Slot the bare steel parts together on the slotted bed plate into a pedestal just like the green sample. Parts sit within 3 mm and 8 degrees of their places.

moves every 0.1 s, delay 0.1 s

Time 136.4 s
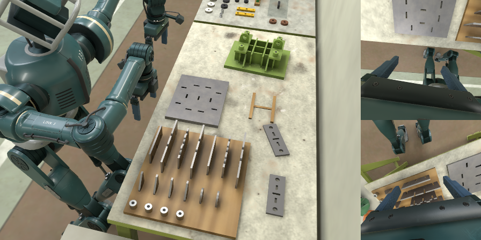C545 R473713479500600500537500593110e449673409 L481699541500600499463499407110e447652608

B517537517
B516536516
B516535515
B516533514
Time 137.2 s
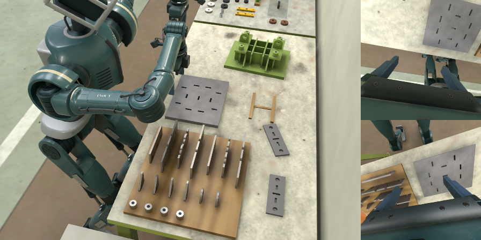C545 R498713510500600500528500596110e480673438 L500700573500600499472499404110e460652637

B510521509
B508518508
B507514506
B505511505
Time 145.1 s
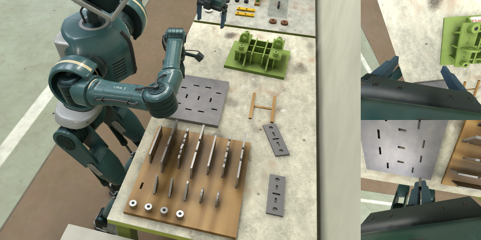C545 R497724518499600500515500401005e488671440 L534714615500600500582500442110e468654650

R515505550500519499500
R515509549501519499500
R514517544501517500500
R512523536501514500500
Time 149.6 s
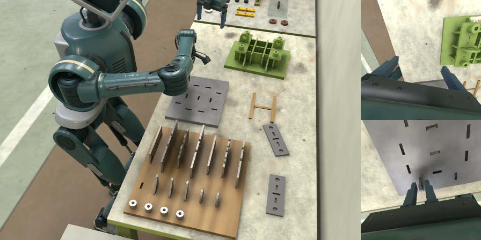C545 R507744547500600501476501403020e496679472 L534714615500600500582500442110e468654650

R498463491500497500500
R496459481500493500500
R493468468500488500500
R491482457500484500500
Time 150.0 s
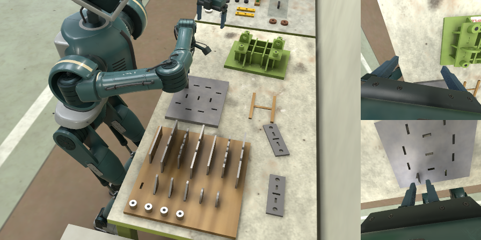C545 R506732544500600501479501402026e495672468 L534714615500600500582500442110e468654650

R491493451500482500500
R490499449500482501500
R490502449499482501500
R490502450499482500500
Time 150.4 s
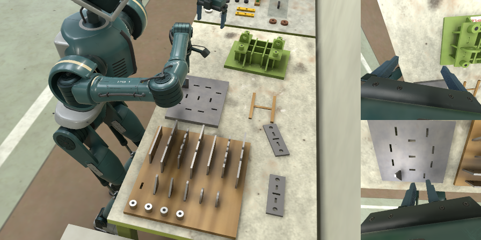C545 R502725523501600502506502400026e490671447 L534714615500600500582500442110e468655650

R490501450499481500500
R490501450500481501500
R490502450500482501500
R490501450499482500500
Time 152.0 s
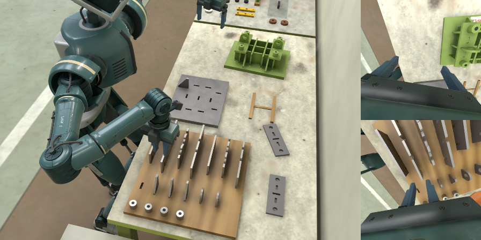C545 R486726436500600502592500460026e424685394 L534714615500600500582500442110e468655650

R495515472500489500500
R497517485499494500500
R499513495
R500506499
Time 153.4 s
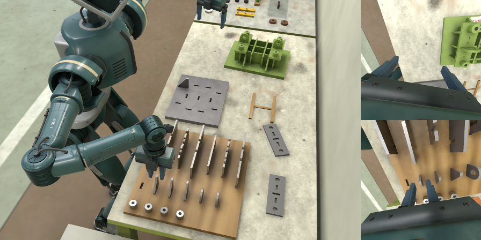C545 R483739423500600501597500476026e413688394 L534714615500600500582500442110e468654650

R500512500
R500506500
hold
hold
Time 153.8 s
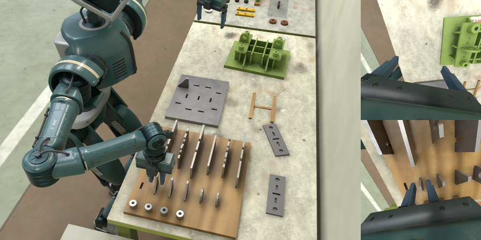C545 R483744423500600501597500476026e413688394 L534714615500600500582500442110e468654650

R500499500500500500474
hold
hold
hold
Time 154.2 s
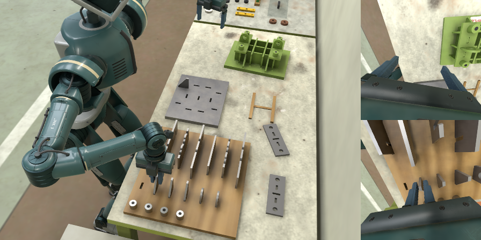C545 R483744423500600501597500476010e413688394 L534714615500600500582500442110e468654650

hold
hold
R500499500
R500492500
R500482500
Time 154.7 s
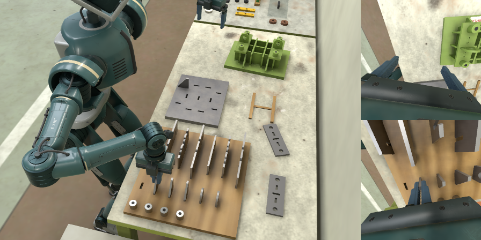C545 R483744423500600501597500476005e413688394 L534714615500600500582500442110e468654650

R501468502
R503458506500498500500e509491499 Le500500500
R509457518500493500500
R516463530500488500500
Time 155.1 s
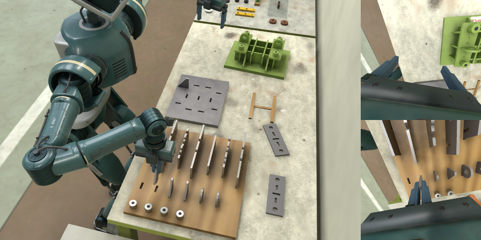C545 R484729425501600501598500479005e415686394 L534714615500600500582500442110e468654650

R520475540500484500500
R522484545500483500500
R523491547500482500500
R523496547500481500500e549490514
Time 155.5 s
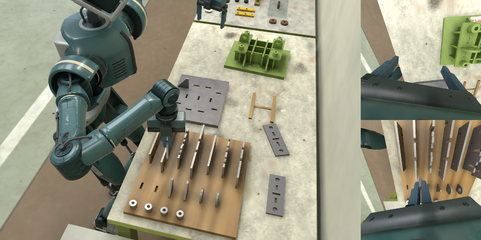C545 R491719440500600501600500499005e433682395 L534714615500600500582500442110e468654650

R523500547500481500500
R523500546500482500500
R524500547501482499500
R524500547501482499500
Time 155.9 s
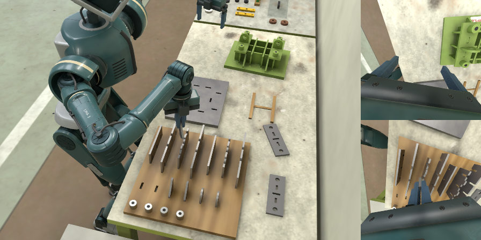C545 R503719463500600500595500530005e455679403 L534714615500600500582500442110e468655650

R523500546500482500500
R523500546500482500500
R523501547500482499500
R523500547500481499500
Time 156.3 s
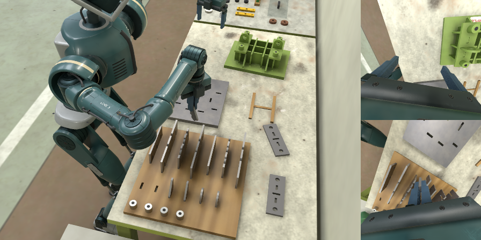C545 R513719483499600501584500555005e473678417 L534714615500600500582500442110e468655650

R523500546500481499500e529495541
R523500546501482500500e525496541
R523500546501482500500e523496545
R524500547500482499500
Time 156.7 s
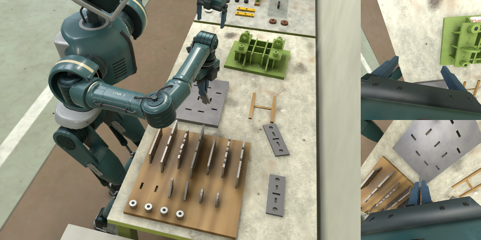C545 R522719504499600501565500576005e486677435 L534714615500600500582500442110e468654650

R524502546500482499500
R524504546500481499500
R523510545500482499500
R522517543500483499500
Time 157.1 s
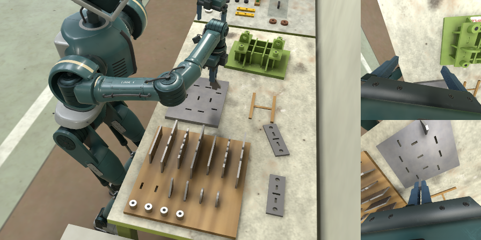C545 R532720524499600501541500591005e494676457 L534714615500600500582500442110e468654650

R518527534501486499500
R513533523501490499500
R508531511
R503524503500499499500
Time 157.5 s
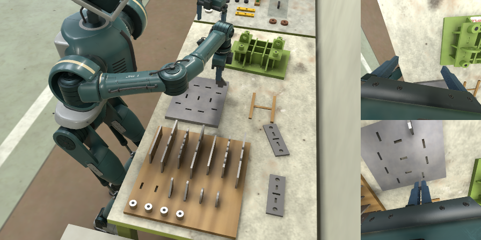C545 R539732538499600501524499597005e496681475 L534714615500600500582500442110e468654650

R501514499
R501505499
hold
hold
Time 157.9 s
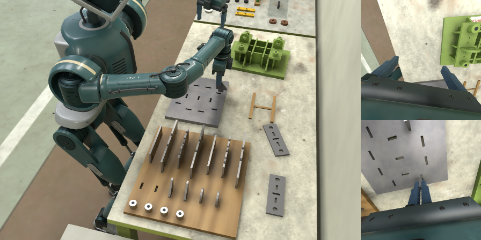C545 R539737538500600501524499597005e496685476 L534714615500600500582500442110e468654650

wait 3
R499501500
R497502501
R496503502
R496504503
R497504503500500501500
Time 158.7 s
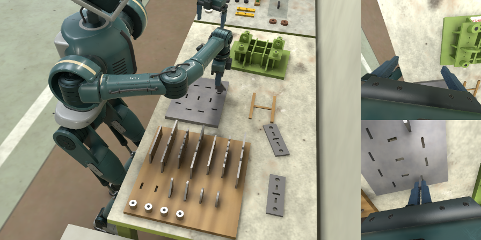C545 R538738538500600501524499597005e496685475 L534714615500600500582500442110e468654650

R499504503
R500504502
R500505501
R500504500
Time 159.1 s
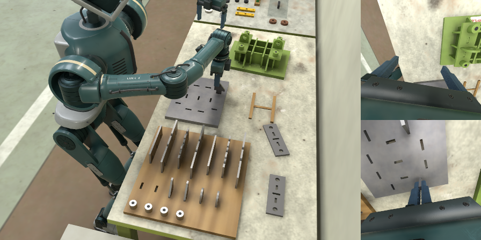C545 R538740540499600501524499597005e496686476 L534714615500600500582500442110e468654650

R500502499
R499501498
R499501497
R499501497
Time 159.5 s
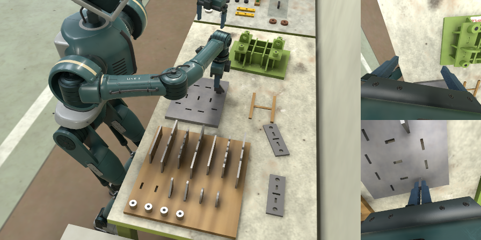C545 R537742539499600501524499597005e496687476 L534714615500600500582500442110e468654650

R500502498499500500500
R500504500
R500506501
R500506500
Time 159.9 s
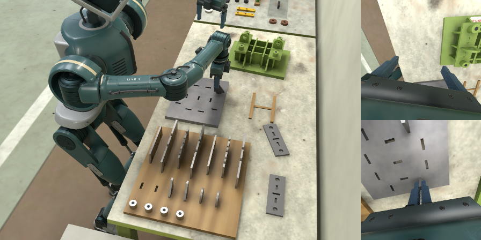C545 R537742539500600502524499597005e496687475 L534714615500600500582500442110e468654650

R500505500
R500504500
hold
hold
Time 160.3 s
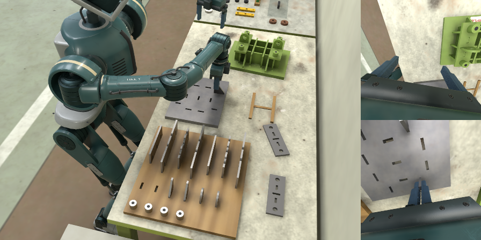C545 R537744539500600501524499597005e496688476 L534714615500600500582500442110e468654650

R500500500
hold
hold
hold
R500500500500500500511
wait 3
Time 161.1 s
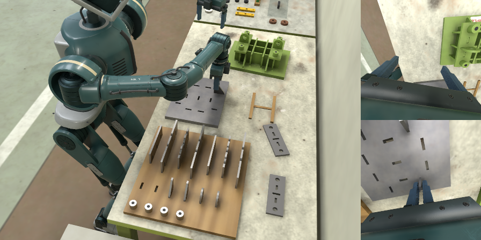C545 R537744539500600500524500597015e496688476 L534714615500600500582500442110e468654650

R500499500500500500506
R500488500
R500474499500500500504
R497463492500503500500
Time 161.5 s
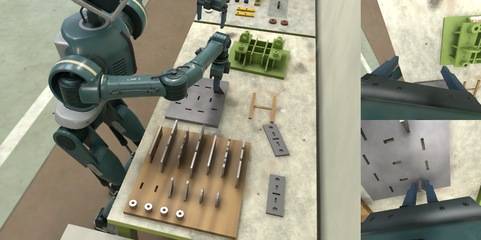C545 R537742539500600500524500597022e496687476 L535714615500600500582500442110e468654650

R494459482500507500500
R489468469500512500500
R485482458500516500500
R483493453500518501500
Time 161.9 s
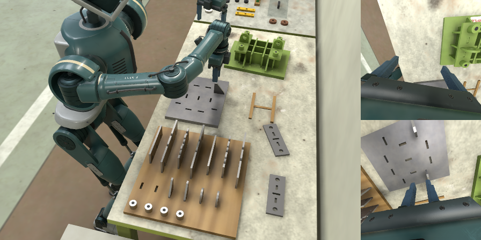C545 R535727532500600500533500594026e496679467 L534714615500600500582500442110e468654650

R483498452500518501500
R482501452500518501500
R482502451500519501500
R482502451500519501500
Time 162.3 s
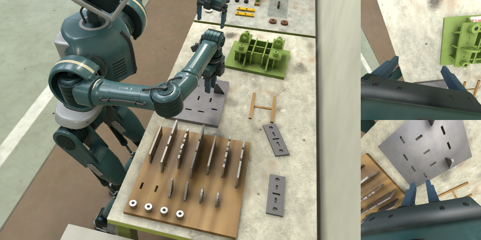C545 R528725511500600501557499582026e491679445 L534714615500600500582500442110e468655650

R482501452500518500500
R482501452500518500500
R483501452500518501500
R483501452500518501500
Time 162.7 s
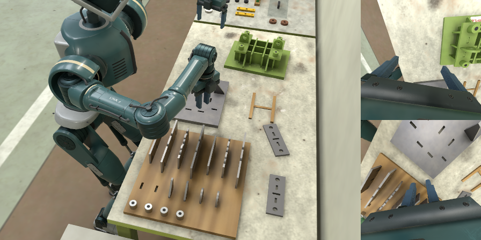C545 R520725490501600501578499563026e481680425 L534714615500600500582500442110e468655650

R482501452500518501500
R482501452500518501500
R483500452499518501500
R483500452499518501500
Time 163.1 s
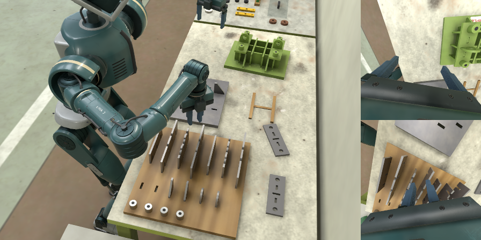C545 R512725469500600501592499540026e466681410 L534714615500600500582500442110e468655650

R483500452500518500500
R482500452500518500500e458501480
R482500452500519500500e457500483
R483500453500518501500
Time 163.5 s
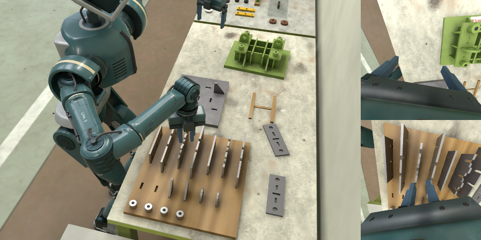C545 R506725450500600501599499517026e448683400 L534714615500600500582500442110e468654650

R483502453500518501500
R484506455499517500500
R485512460499515500500
R490516473500510501500
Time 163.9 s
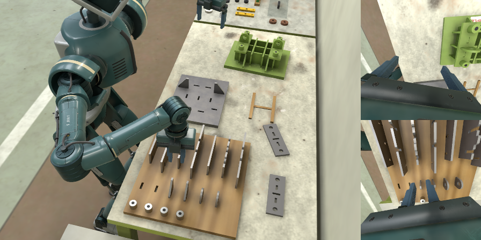C545 R498726428500600501599500486026e431684395 L534714615500600500582500442110e468654650

R495517486500505501500
R499512495499502500500
R500506499
hold
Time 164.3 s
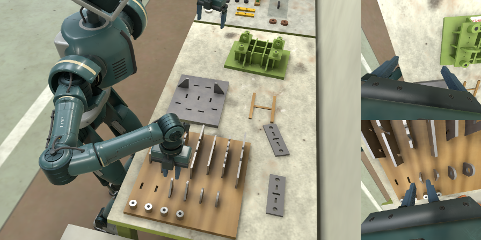C545 R495733420500600501597501476026e425686394 L534714615500600500582500442110e468654650

hold
R500500500
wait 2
R500507500
R500515500
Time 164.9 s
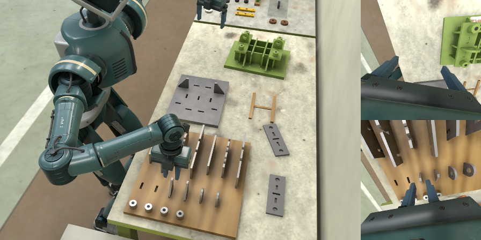C545 R495733420500600501597500476026e425686394 L534714615500600500582500442110e468654650

R500521500
R500522500
R500518500500500499500
R500512500
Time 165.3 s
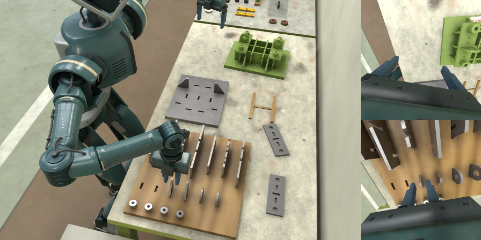C545 R495741420500600501597501476026e424688394 L534714615500600500582500442110e468654650

R500506500
hold
hold
R500500500500500500474
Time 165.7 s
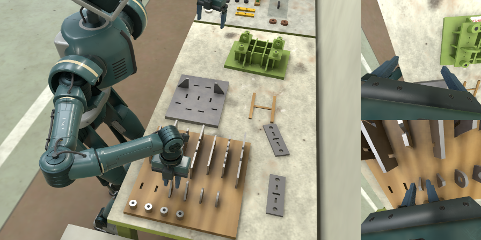C545 R495744420501600501597500476026e424689394 L534714615500600500582500442110e468654650

hold
hold
hold
hold
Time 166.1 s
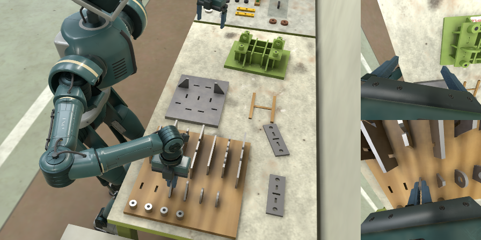C545 R495744420501600501597500476006e424689394 L534714615500600500582500442110e468654650

hold
R500498500
R500491500
R500481501
R501468506500502500500
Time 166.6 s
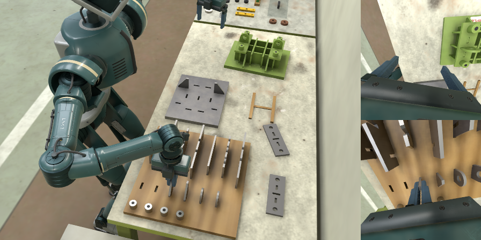C545 R495742420501600501597500476005e424688394 L534714615500600500582500442110e468654650

R501459513500505500500e509488501 Le500500500
R501461525500511501500
R502469536501516501500
R502480542501518500500
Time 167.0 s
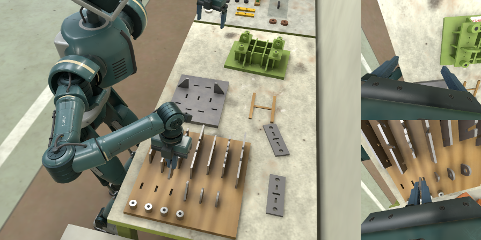C545 R495728426501600501595500468005e427684394 L534714615500600500582500442110e468654650

R502488544500519500500
R502494544500519500500
R503498543500519500500
R503500543501519500500e530491511
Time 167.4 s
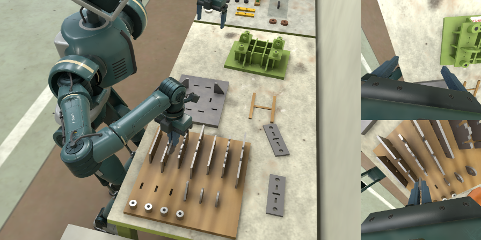C545 R496721444500600501582500443005e439682397 L534714615500600500582500442110e468654650

R502500543501519500500
R502499543500519500500
R502500544500519500500
R502500544501519500500
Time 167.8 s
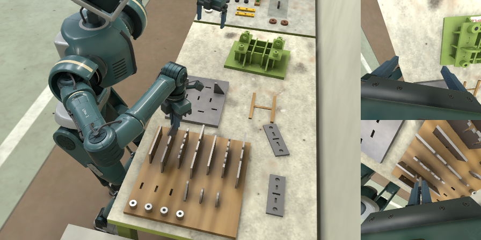C545 R497721463500600500563500422005e453678403 L534714615500600500582500442110e468654650

R502500543501519500500
R503500543500519500500
R503500543500519500500
R502500543501519500500
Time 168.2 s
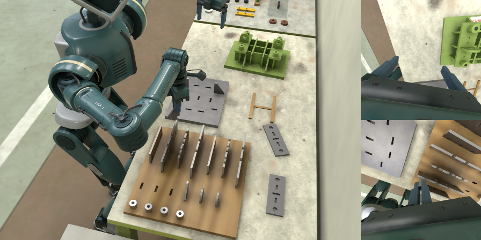C545 R498721484500600500535500406005e468675413 L534714615500600500582500442110e468654650

R502500543501519500500e527489533
R502502543500519500500e526489536
R502504543500519500500e524492537
R502508543501519500500e522497538
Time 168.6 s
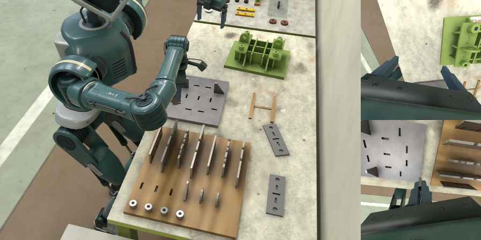C545 R499722503500600500507500400005e480671427 L534714615500600500582500442110e468654650

R503512542501518500500e519499536
R502521538500517500500
R502528532500514500500
R501527519501508500500
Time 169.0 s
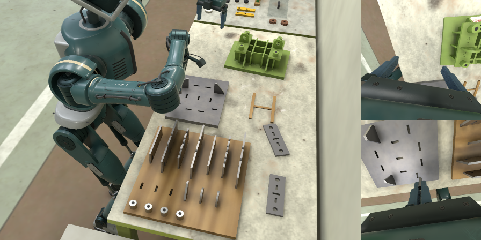C545 R499729520499600500481500402005e489670444 L534714615500600500582500442110e468654650

R501522508501503500500
R500513502
R500506500
hold
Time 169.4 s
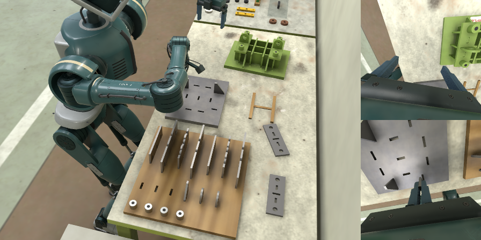C545 R500737524499600501476501403005e492675449 L534714615500600500582500442110e468654650

hold
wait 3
R500500499
R501502497
R502503496499501500500
